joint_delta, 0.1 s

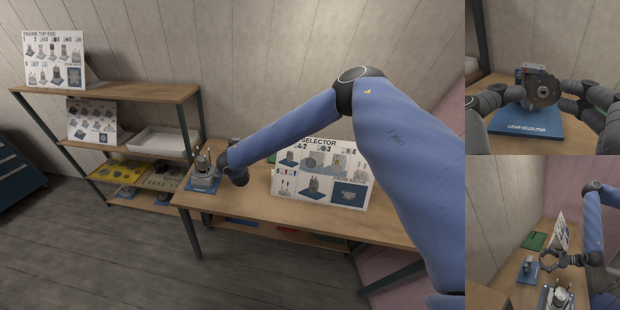R joints 103 -3 -125 110 -82 -80 -63, 826 176 955, 96 24 -13, 25 -97 7, 46, tips 0 -35 159, 15 33 160, -15 33 160. Torso joints 624. Base. Camera 139 24 1452, 76 21 -62, 27 -96 0

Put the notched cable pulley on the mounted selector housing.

R424549567489474422401485t500507497i500495498m500495498 B500500501
